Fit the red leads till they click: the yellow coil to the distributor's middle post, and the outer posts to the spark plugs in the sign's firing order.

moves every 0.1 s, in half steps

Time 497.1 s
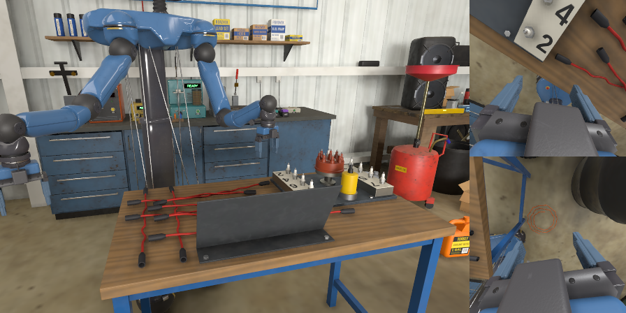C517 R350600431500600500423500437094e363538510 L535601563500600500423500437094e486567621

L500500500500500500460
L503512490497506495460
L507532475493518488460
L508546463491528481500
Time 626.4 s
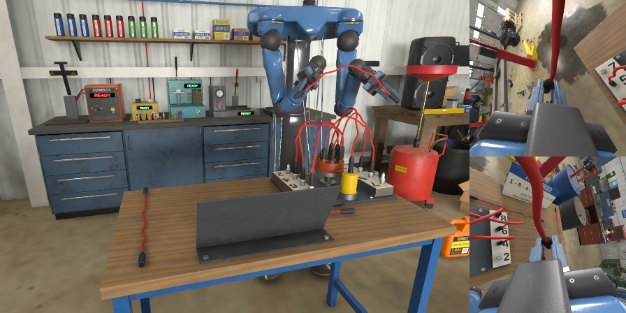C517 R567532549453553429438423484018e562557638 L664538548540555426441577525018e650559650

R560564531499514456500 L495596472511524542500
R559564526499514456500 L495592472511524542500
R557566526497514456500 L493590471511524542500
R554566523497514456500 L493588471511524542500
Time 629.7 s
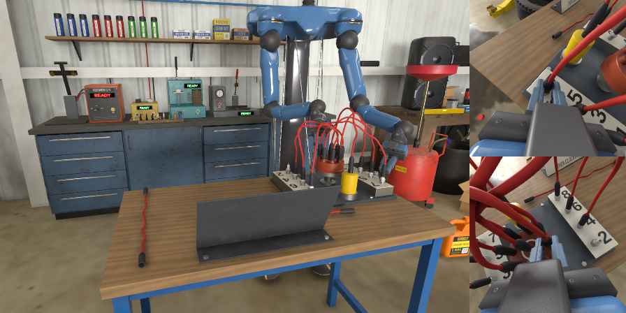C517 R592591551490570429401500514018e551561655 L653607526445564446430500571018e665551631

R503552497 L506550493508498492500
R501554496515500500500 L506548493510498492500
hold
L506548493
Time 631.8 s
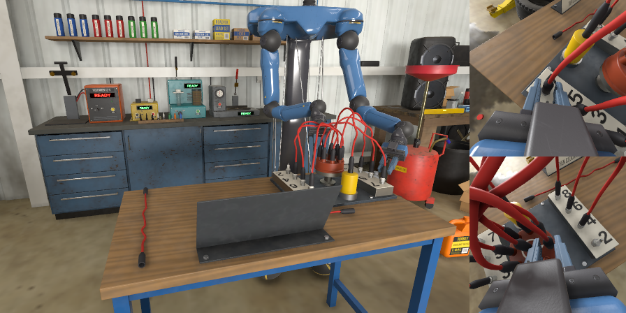C517 R592592551490571430401500513027e551561655 L653607526445564446429499571027e664552633

R501494513 L508494508
R503480526 L518482519
R505464536 L527466532
R504452545501498502500 L533452540502500499500
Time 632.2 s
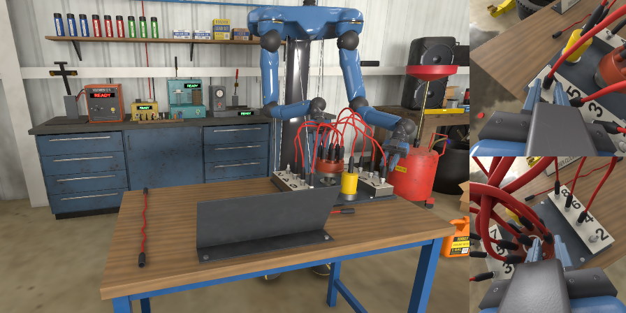C517 R593588555490571430401500513027e550562658 L656603529445564446429499571027e665554637

R504446545504494509500 L536450551509496498500
R502450540506488516500 L536454559516494496500
R492464529512480526500 L530470564526490495500
R483478518514472533500 L520484565533486494500
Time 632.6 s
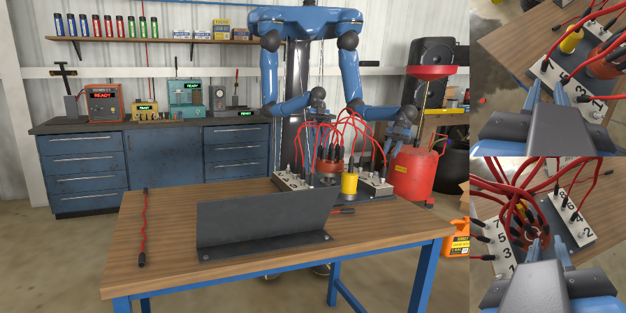C517 R593577564488573433401487503027e549562659 L664594542450571451426493567027e664557645

R474490512515470535500 L505498572535484493500
R464496511515468537513 L493506581535484493513
R458500509514468539500 L479512592535482493500
R454502508514468539500 L469516597535482493500
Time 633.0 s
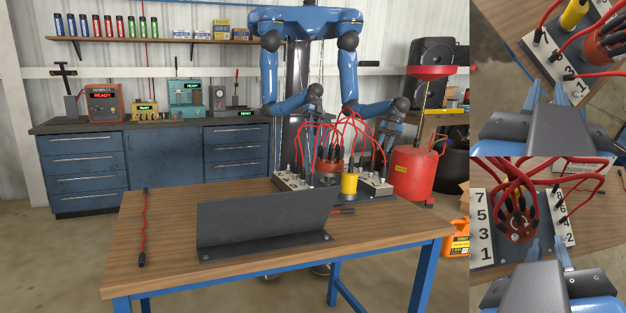C517 R586576566483576437411461477027e548562660 L663594559459585466417482553029e660560654

R450502507516468540500 L458520594533482494500
R447504504516468540500 L449524590533480494500
R445508504514470539500 L439526579533480494500
R443510503514470539500 L432526567530480496500
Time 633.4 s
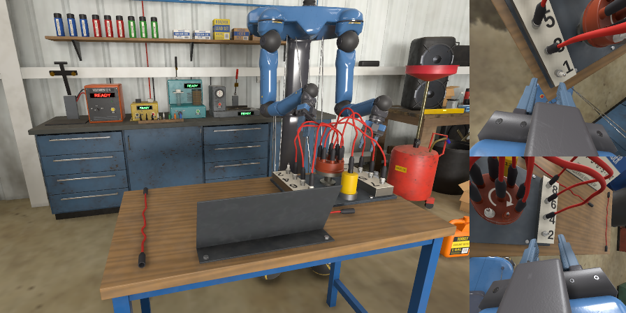C517 R574577567475577441434442453040e546562662 L652599579467593482410475535040e655561666

R441508503514468539500 L428526553530480496500
R441508503514468539500 L422526543530480496500
R443508505514468539500 L415524529530480496500
R441510503516468540500 L414524520530480498500
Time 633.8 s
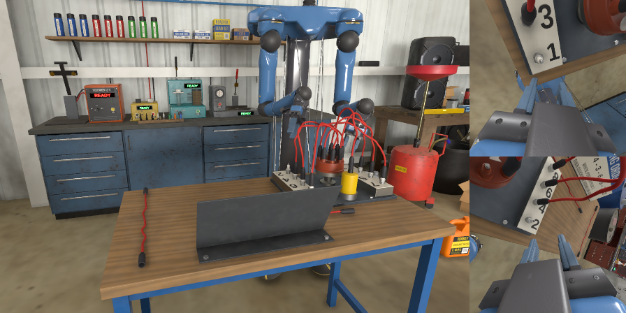C517 R561579568467574442467433433040e543561667 L635605588473596498405473514040e654562668

R441510503516468540500 L410522513528480497500
R441510503514470539500 L406522510528480497500
R441508503515470537500 L405520507528480497500
R441508503515468537500 L405518507530480496500
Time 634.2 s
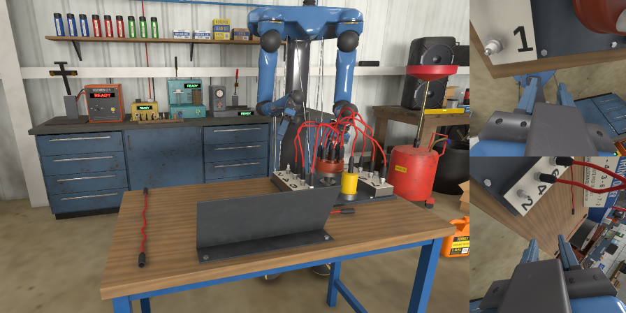C517 R548581568459570442503438422040e541561673 L614610591475596515403475494040e650561659

R442508501514468539500 L404516511530480496500
R442510501514468539500 L403514515528480495500
R442508501514468539500 L404514519528480495500
R441508503514468539500 L404512524530480496500
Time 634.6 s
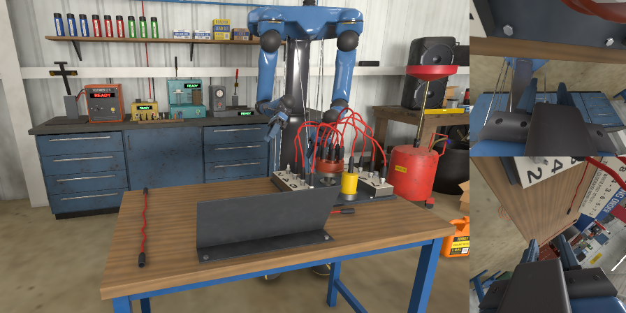C517 R535583568454564439539453421040e541560680 L593614594476592532405484474040e642558647

R444508501514468539500 L406512526531480494500
R446508500513470537500 L408510525529480493500
R452508501512474532500 L420508522524484494500
R463506500510480525500 L438504516520488495500
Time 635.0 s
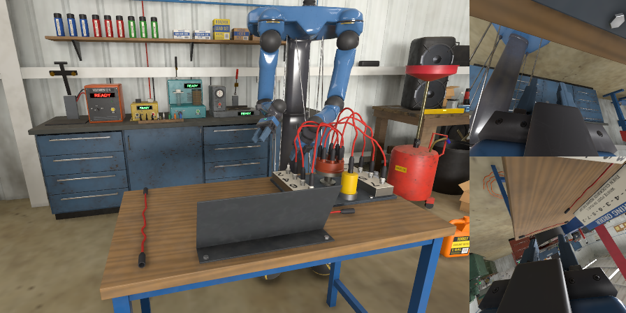C517 R524585569452558434566475429040e544558686 L574616600476584548409497459040e631552638

R479502501505488514500 L465502507511492499500
R496500501501496504500
hold
L502498499500500500500
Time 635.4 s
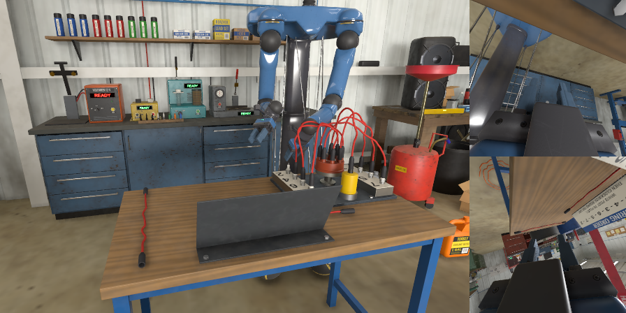C517 R521586569452556433571481433040e545558688 L569617601475582551410499456040e629550635

L500500500
hold
R498500499
hold
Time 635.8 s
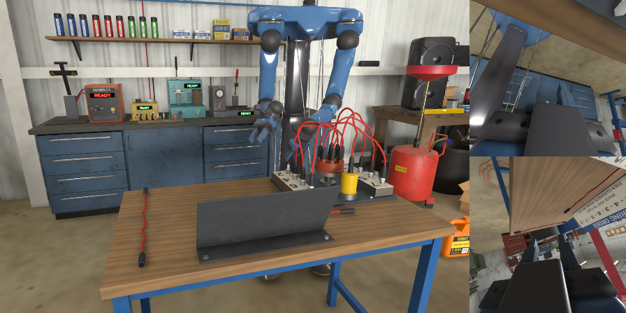C517 R521586569452556433571481433040e545558688 L569617601475582551410500456040e628550635

B501498500
B503494499
B506489498
B509483497
